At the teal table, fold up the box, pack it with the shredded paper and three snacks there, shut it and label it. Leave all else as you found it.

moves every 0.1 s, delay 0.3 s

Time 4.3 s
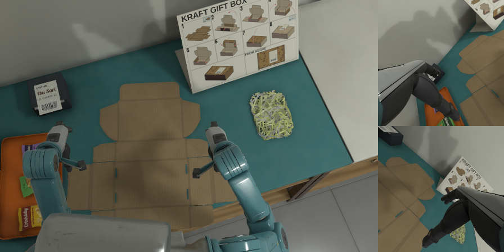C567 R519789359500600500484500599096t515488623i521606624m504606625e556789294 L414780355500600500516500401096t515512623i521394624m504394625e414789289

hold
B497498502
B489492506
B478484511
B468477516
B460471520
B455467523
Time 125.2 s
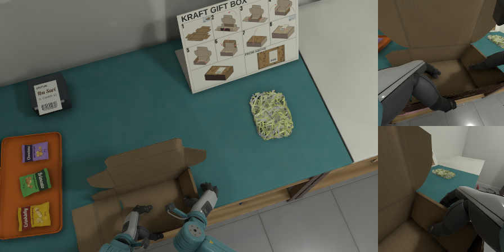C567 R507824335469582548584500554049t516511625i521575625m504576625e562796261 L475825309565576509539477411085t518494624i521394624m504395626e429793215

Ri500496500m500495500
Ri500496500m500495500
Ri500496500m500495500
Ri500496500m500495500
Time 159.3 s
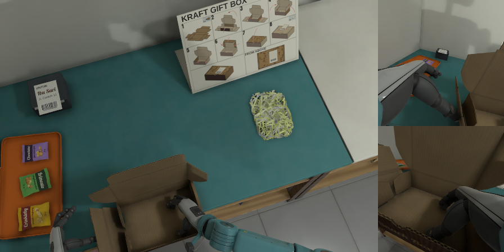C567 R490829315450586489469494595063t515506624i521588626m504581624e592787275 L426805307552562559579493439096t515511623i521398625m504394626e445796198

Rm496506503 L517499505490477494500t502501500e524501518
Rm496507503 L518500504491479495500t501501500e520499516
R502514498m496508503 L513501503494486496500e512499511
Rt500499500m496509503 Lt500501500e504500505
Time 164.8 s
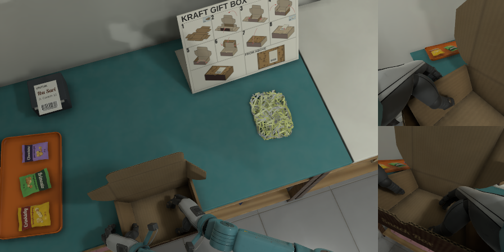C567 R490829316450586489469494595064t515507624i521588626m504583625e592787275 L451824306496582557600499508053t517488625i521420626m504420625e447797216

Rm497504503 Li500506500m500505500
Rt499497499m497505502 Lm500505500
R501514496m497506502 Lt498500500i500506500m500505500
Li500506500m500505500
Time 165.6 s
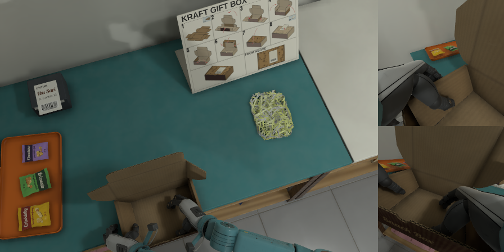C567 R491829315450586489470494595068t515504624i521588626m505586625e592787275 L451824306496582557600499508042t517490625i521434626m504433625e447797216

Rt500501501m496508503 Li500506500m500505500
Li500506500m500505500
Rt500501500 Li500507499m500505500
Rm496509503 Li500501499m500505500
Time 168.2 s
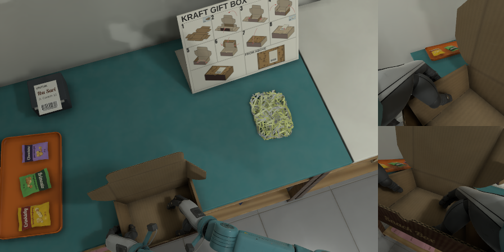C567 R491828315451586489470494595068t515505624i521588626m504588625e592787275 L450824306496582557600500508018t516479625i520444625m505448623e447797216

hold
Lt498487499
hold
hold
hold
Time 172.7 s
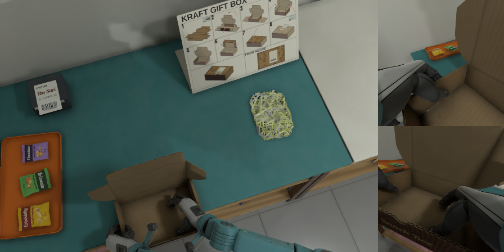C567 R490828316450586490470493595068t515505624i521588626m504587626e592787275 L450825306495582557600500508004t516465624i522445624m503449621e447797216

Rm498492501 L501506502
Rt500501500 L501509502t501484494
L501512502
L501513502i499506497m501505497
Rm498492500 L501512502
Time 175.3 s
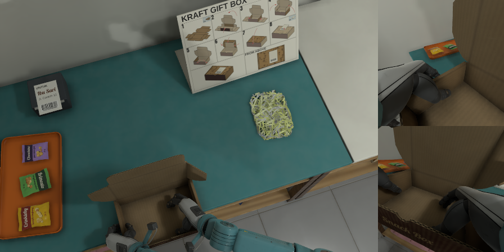C567 R490829316450586490469494595068t515505624i521588626m504588625e592787275 L450824307497583556600499506011t520468624i521440624m503445619e447797217

L475484498517521494500t498514500i500487500m501485502e443488461
L473487500515520489500m501491500
L475489503506513482500
Rm497492501 L477490505497505476500i500499500
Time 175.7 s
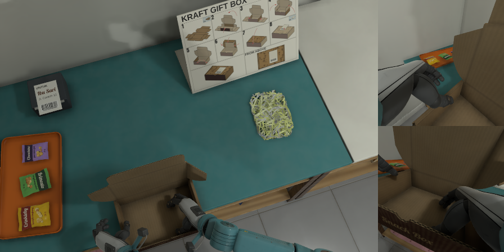C567 R490828316450586490470493595067t515505624i521588626m504588625e592787275 L445809307511573567599496487057t516489625i521416626m504418625e430794207

L482491506490499474500m500499500e475488512
L486493505486496475500e482491520
L488494505484495475500
L490493505484495475500
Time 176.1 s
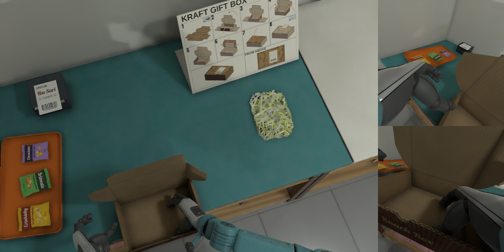C567 R490828316450586490470493595067t515505624i521588626m504588625e592787275 L436804308541561568591470473068t515495625i521412626m504412625e414787203

L492492504484495475500
L492492503484495476500
Rm497493501 L493492503483495476500
L494491503484495475500e495493524
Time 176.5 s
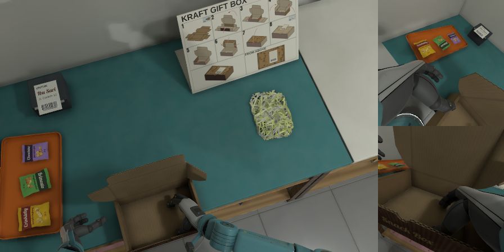C567 R490828316450586490470493595067t515505624i521588626m504588625e592787275 L431799309560555558571430492068t515495625i521412626m504412625e411785213

L494489503484495475500e486486519
L494489502484496476500e478479515
L494488503484495476500e477477513
L494486503484495476500e482479513
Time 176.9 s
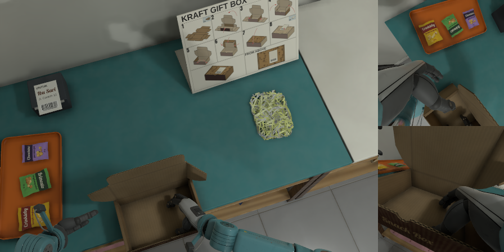C567 R490828316450586490470493595067t515506624i521588626m504588625e592787275 L429795310573545552545412513068t515495625i521412626m504412625e408781223

L495483505484495476500e484479515
L496481509484495477500e484476518
L498475519483496480500e487471528
Rm498493501 L501471529484497484500e493467537
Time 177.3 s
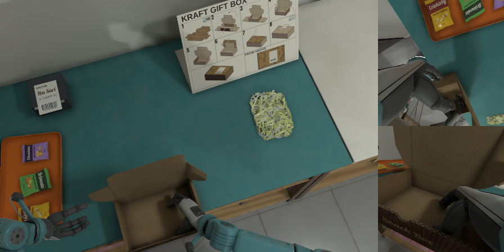C567 R490828316450586490470493595067t515506624i521588626m504588625e592787275 L427789311582528549510407537068t515495625i521412626m504412625e399772229

L513476531491498491500e501475534
L526485528499499497500e509489525
L537494522505500501500
Rm497494501 L542500517509500503500
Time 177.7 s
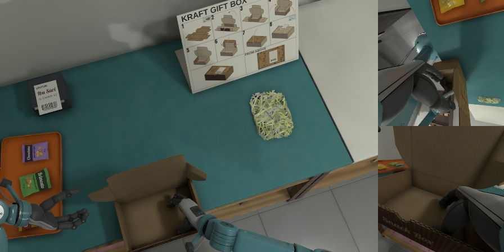C567 R490828316450586490470494595068t515505624i521588626m504588625e592787275 L428776321585516550482420557068t515495625i521412626m504412625e396760242

L541503512513500504500
L535504509516501504500
Rt499500501 L521504503521502505500
L508505497526502507500
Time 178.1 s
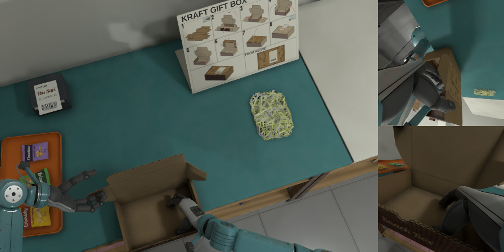C567 R490829316450586490470494595067t515506624i521588626m504588625e592786275 L445775329585513551485413547068t515495625i521412626m504412625e401762246

L501506493528503508500m500501500
Rt499499500m498494502 L501507493529504508500t498492500i501504500m500503500
L501512494529504508500t497485500i502507500m500505500
Rt499498499 L501517494528504508500t497482499i503508500m500505500
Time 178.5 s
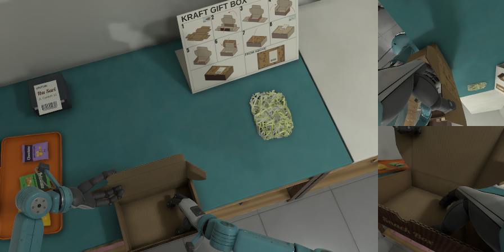C567 R490828316450586489469494595067t515506625i521588626m504588625e592786275 L451776329586505551494402519069t518496625i519412626m504412625e401769238

L501525494523504508500t496486499i503504500m500502500
L501532495517504506500t496491500m500502500
Rt499498499m498493501 L500536497506502502500t496496500i501496500m500501500
L500536500497499499500t495497500i501494500
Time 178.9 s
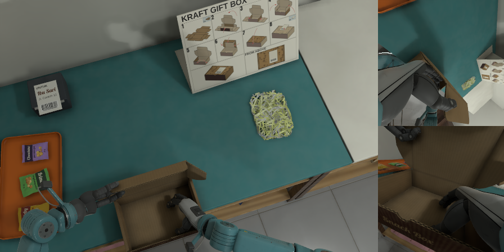C567 R490828316450586490470494595067t515506625i521588626m504589625e592786275 L452781324589496545508403476055t520490625i520423625m504417625e402775227

L499525502495499499500t495497500i501493500m500499500
L498512501t497496500i501494500
Rm497493502
Lt499497500m500499500
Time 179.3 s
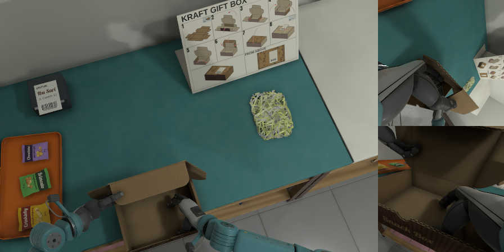C567 R490829316450586490470494595068t515505624i521588626m504588625e592786275 L453792323590495544508404473060t517494625i520420625m504418625e405778223

Li500498500
Rt500500501 L499503502e511509500
Rt500501501 Li500498500m500499500e525519501
Lt499496500e532522502
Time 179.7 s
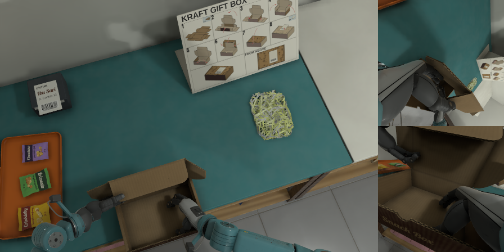C567 R490828316450586490470493595069t515504624i521588626m504588625e592786275 L453792323590496544508404474064t516495625i521417625m504416625e405778223

Le535520504
Le537518506
Le538515508
Rt501501500 Le539512510
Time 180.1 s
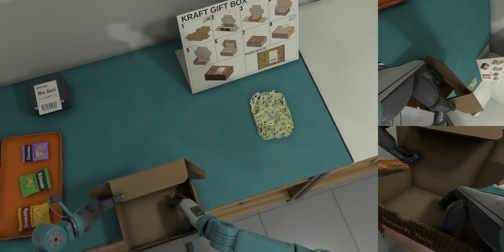C567 R490828316450586490470494595068t515505625i521588626m504588625e592787275 L453792324590496544508404474065t516496624i520416625m504416625e417787224

Rm497493501 Le540509512
Le534506512
Lt500496500
L499503501i501498500
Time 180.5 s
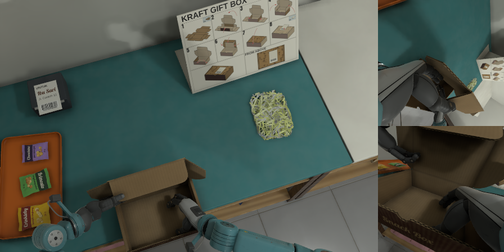C567 R490828316450586490470494595068t515505625i521588626m504588625e592787275 L453792324590496544508404474065t515496624i520416625m504416625e433792229

Rt499500500
hold
hold
L485484496t500497500i501497500m500499500e480496497
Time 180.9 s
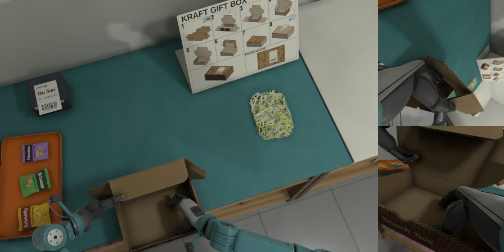C567 R490828316450586490470493595068t516506625i521588626m504588625e592787275 L453793324590496544508404474066t516497624i521416625m504416625e437792231

L471468490499500499500t499501500i500493500m500493500e459490495
L458469487493499497500t500507500i500489500m500488500e455485498
Rm498493501 L453479487487497497500t500509500i500489500m500487500
Rt499500499 L459491490489493506500m500492500
L470501493495491518500
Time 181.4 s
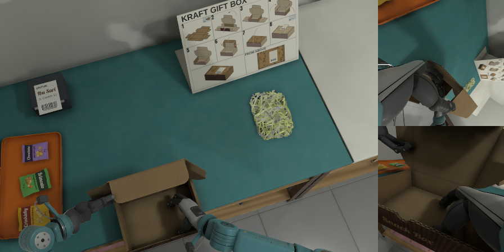C567 R490828316450586490470493595068t515505625i521588626m504588625e592787275 L440782319589497546507402481078t515500624i521407626m504407625e425789229

Rt499501499 L482507496500491525500i500499500
L491509499503492527500
L497509499505493527500
Rt500500501 L500509501505493527500
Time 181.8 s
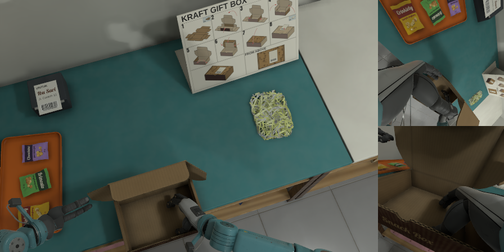C567 R490829316450586490470494595068t515505624i521588626m504588625e592787275 L428782316581519555530405489088t515505624i521402625m504402625e416785226

L505508507504494524500
Rm497494501 L511506515503495519500
L517503520501496510500
Rt500499500 L520501520499498502500
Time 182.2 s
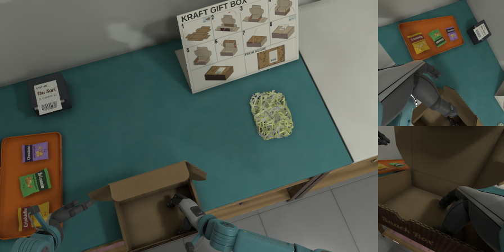C567 R490828316450586490470494595067t515506624i521588626m504588625e592787275 L428787317563544564565425489089t515505624i521402625m504402625e416786222

L523501516496499499500
L524501511493498497500
Rt500499500 L519501505486495495500
L513501499479492493500e510489534
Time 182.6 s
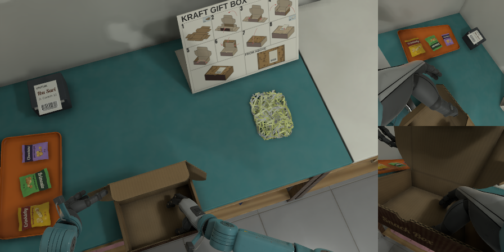C567 R490829316450586489469494595067t515506624i521588626m504588625e592786275 L436788325556550566571430492089t515505624i521402625m504402625e421787231

Rt500498500m497494502 L510501496475492491500e500482533
L509500495475492488500e483474529
L508501494477492484500t501502500e475473520
L508502494479491481500e480480512
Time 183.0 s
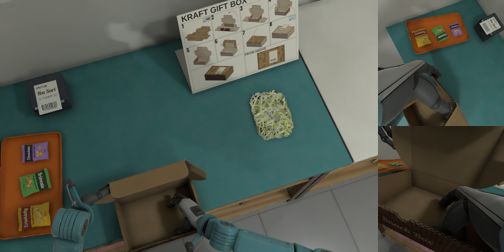C567 R490828316450586490469494595067t515506625i521588626m504588625e592786275 L443789325556562555561424523088t514503624i521402625m505400625e424782244

L511504495485491477500t502502500m498502500e486489502
L515505497491490474500e489499491
L517506500499489474500m497502501e497512481
L517507502506489477500
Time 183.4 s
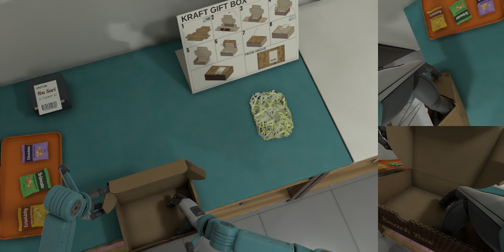C567 R490828316450586490470494595068t515505625i521588626m504588625e592787275 L447789322568556548533419548089t515505624i521402625m505401625e415774249

L510505502506493486500
L503502502502497495500
Rt499500500 Lm501500499
Rm498494502 L500501502500500499500t501499500
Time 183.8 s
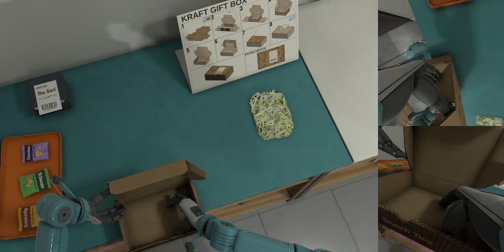C567 R490828316450586490470493595068t515505625i521588626m504588625e592787275 L453790322573534559504411546090t515506624i521401625m503402626e416780241

Lm501499499
Lt501498500m501499500
R501513496t499496500i500504500m497498502 L499501501500501502500t501499500i500504500m501502500
R501507496t499491500i500508500m497504502 L494498499498505511500t500493501i500504501
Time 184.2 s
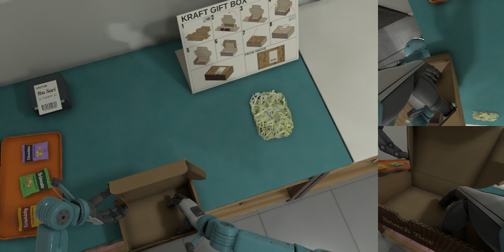C567 R490828316450586490470494595068t515505625i521588626m504588625e592787275 L453790323573534559503411546090t515506624i521401625m504402625e416780241

R500500497t499490499m497505502 L487495498496509520500t500487502i500508501m500505500
R500493499494500498500t500495500m497505501 L482494499500510525500t500490501i500505501m500503500
R500486500m498505500 L480495499505509527500t500502499i500499499m500501500
R501479501497499501500t501499500m500505499 L479495497510508525500t500507498
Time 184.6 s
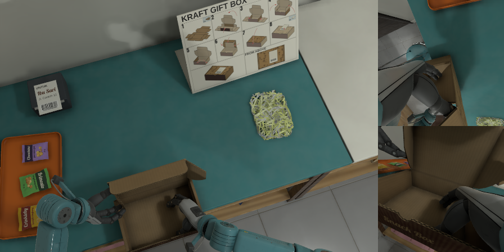C567 R491828315451587488470496595079t514499625i521595626m503591627e592787276 L450790322571547553520415548082t515500625i521405626m504403625e414776245

R501484501t501501500m502502499 L485497497508505515500t500507499
Rm503500499 L494500498503502505500t500503500
hold
hold
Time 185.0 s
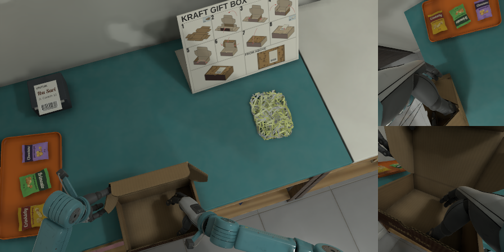C567 R491821315451586484469500595084t515497625i521596626m502596626e593785279 L442788321558563551552423536083t515502624i521404625m504404625e408771245

R500491501502500502500 L496496499504501505500
R500481502504500503500 L489493496507503509500
R502476501503500503500 L476496485506505509500
R505474501501500503500 L465502476504508507500
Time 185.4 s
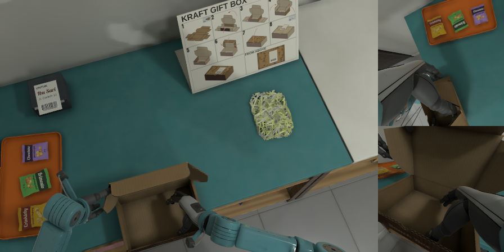C567 R491818316450585486469498595083t515498625i521596626m504596626e593784279 L440787320556564552557424532084t515503624i521404625m504404625e407771244

R510475501500500503500 L470507479505515508500
R514479501499500504500 L484510488507519511500
R512489501 L495508495505514508500
hold
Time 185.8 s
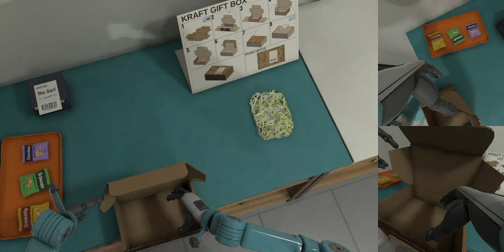C567 R494807316446583487469495595083t515498625i521596626m504596626e597782280 L429789312556567549570431515084t515503624i521404625m504404625e398769232

hold
Lt500499500
R500500500
hold
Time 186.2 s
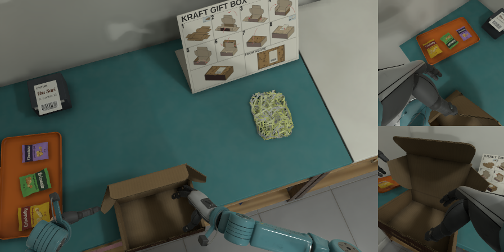C567 R496806316445582486469495595083t515498625i521596626m504596626e600780280 L428790311557569546575434507085t515503624i521404625m504404625e396768228

L500500500t500498500
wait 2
L500500500
Le505506501
Le517517502
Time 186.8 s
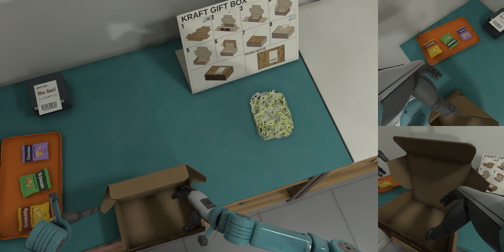C567 R496806316445582486469495595083t515498625i521596626m504596626e600780280 L428790311557569546575434507084t515502624i521404625m504404625e396768228

L501500500e526525503
Lt500500501e531526505
Lt500501500e533525506
Le534522507
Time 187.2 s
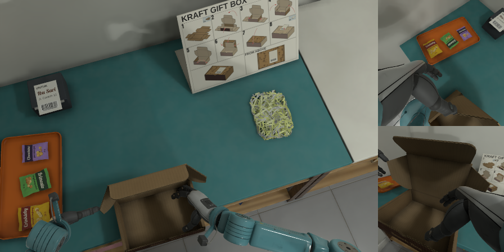C567 R496805316445582487469495595083t515498625i521596626m504596626e600780280 L428790311557569546574434507083t515502624i521404625m504404625e402774229

L500501500e531517507
Le519510504
hold
hold
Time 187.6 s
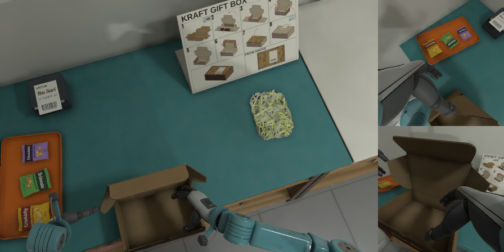C567 R496806316445582486469495595083t515498625i521596626m504596626e600780280 L428790311557568546574434507084t515502624i521404625m504404625e416783232

hold
R512500502500500501500 L500504500504510506500e481493488
R525499503500500502500 L501509500507520511500e465486478
R530499502499500502500 L502513498508524513500e469487476
R529500503499500503500 L504514498508525514500t500494501
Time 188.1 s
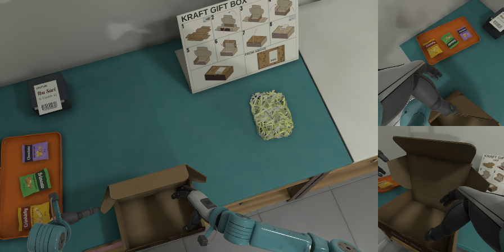C567 R496805316444582486469495595083t515498625i521596626m504596626e602779280 L428790311557569545575434505085t515503624i521404625m504404625e415783231

R529501504 L505515498508525515500t500491502
R529501503499500502500 L507514499508525515500t499490502
R529500502499500503500 L508510497509524514500t500498500e495499484
R528500503 L508509496509524513500
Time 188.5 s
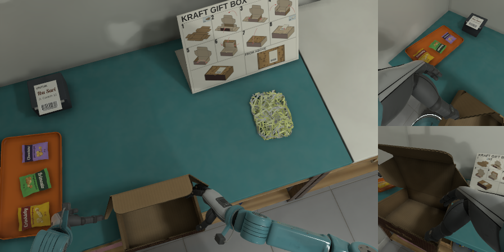C567 R509805317441580486470494595083t515498625i521596626m504596626e615770277 L429795310557575533582451470087t515506624i521404625m504404625e405779222

R522501508501500497500 L510510496508525513500
R514502513502500492500e504487510 L511510496508525513500t500501500
R502502516503500489500 L512511494508524513500t500501500
R492502517504501487500 L513510493509524513500
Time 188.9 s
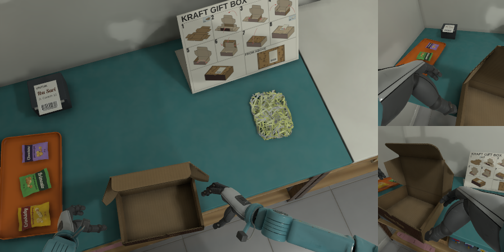C567 R521805319440578485470494595083t515498625i521596626m504596626e625760275 L433800308550583523572474436082t515501624i521404625m504404625e402778215

R487502516503501485500 L514510492509525513500
R487502515503501486500 L513510492508523512500
R491501509502500491500 L508506495505514508500
R497500503
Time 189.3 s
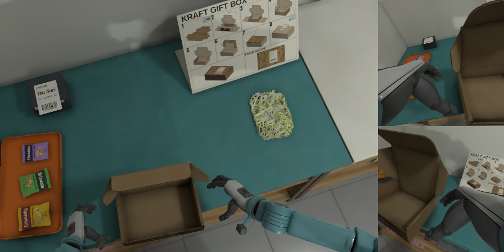C567 R521807326454588490469495595083t515498625i521596626m504596626e618764282 L438805305540590517547495412083t515502624i521404625m504404625e399775210

L501500499
hold
R499502499500501500500 L500502502500501499500
R497512491500506500500 L502512510500505500500
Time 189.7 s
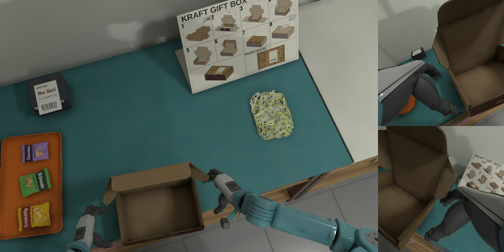C567 R519807329464593492469496595083t515498625i521596626m504596626e613767285 L441807304534593516531505405083t515502624i521404625m504404625e398774208

R494523484500510500500 L505524516499509500500
R490530486501507500500 L509530513500507500500
R488532493 L511531506500503500500
R488523496 L512522503
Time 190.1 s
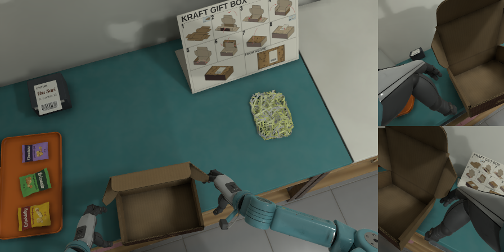C567 R518810327463593494475496597083t515498625i521596626m504596626e611771282 L441811306535593514526504404083t515502624i521404625m504404625e399775211

R489512498 L511511502
R493504499 L507504501
R495502498499500501500
Ri503500500 L504502500i502501501
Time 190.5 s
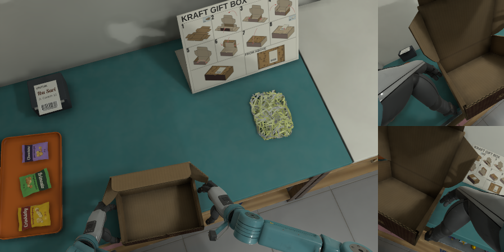C567 R513821324463593496479495598083t515498625i520596626m504596626e606778278 L446821309535593512521504402083t515502624i521404625m504404625e403779213

R497501499 Li503501501
R497501501 L503501502
R493501513499497500500i504499500 L499501512500500499500i504502501
R489501527499496500500e488495520 L496501523
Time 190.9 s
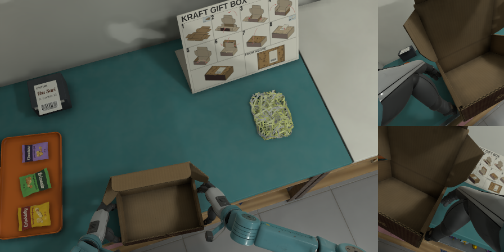C567 R512822324463593497480495598084t515498625i518596625m504596626e605779278 L446822309535593512523505403084t515502624i518403625m504404625e404780213

R486500535500496501500i505500500e485494524 L494500530500499499500i504501500
R486499535500496501500 L494500531500499499500i505500500
R486499533500496501500i506500501 L495499529500499499500
R486499534500496501500 L494499529500499500500
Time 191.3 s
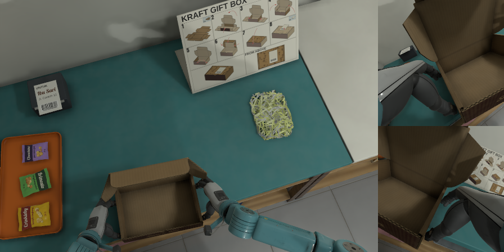C567 R510822332463593496478496598083t515497625i518596625m504596626e601777284 L444822316535593513524505403083t515502624i519404626m504404625e406780219

R486499534500496501500i506499501 L495499530500499500500i506501500
R485498534500495501500i506499500 L495499530500499499500
R485498533500495501500i506499500 L495499530500499499500i507501501
R485498534500496501500i506499500 L495499530501499499500
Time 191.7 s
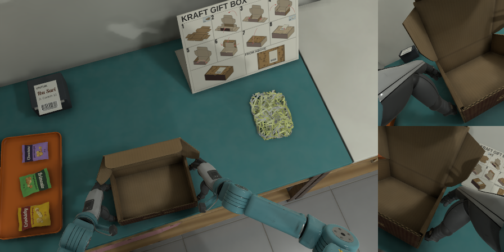C567 R505823348464593495475496597084t515497625i520596625m504596626e593776292 L439822330534593514529504404083t515502624i519404625m504404625e408780229

R484498533500496501500 L496499530501499500500
R486497531500495501500 L496498528
R496493521 L493494516
R505489510 L491490503501501499500
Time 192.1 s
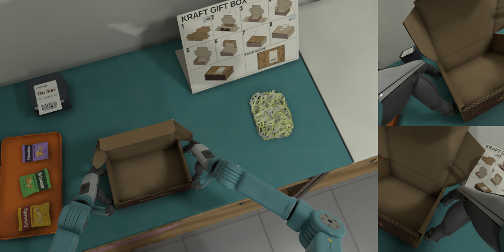C567 R501823362464593493472496596083t515497625i521596625m504596626e583772300 L435822340534593515532504405083t515502624i521404626m504404625e412777240

R506491503 L493491498
Ri500500501 Li500500499
Ri496500500 Li496499499
Ri496500500 L500500500i495499499
